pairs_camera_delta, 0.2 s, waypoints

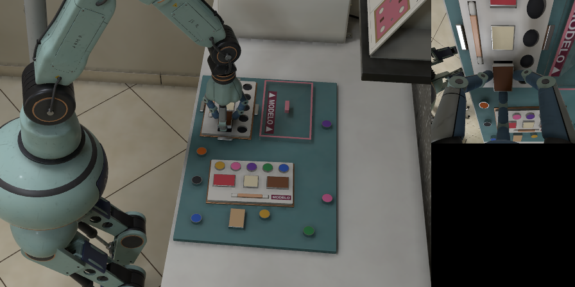R 25 -65 1864, 3 67 75, 81 42 -41, 39, tips 0 -28 147, 25 13 146, -23 14 146. Base. Camera 1408, -3 -66 -75

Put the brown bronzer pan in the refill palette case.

position x=+0 y=+5 z=+6 rotation rx=+0.2 ry=-0.1 rz=+0.1 grip=-15 thumb thumb_x=+0 thumb_y=+4 thumb_z=-1 index index_x=-4 index_y=-4 index_z=-2 middle middle_x=+2 middle_y=-2 middle_z=+0 | base forward=+0 left=+0 turn_left=+0.0
